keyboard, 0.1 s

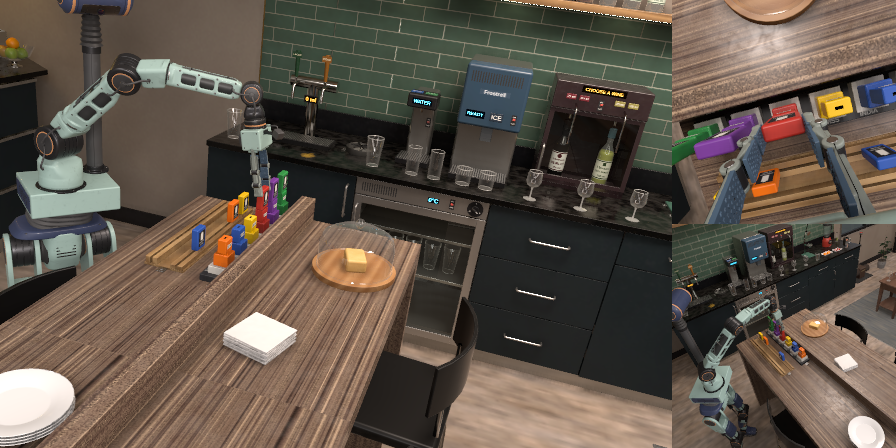R -145 656 1792, 18 98 -5, -27 0 -96, 50. Base. Camera 842, 5 39 92, 99 -12 0

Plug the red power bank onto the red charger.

> z12
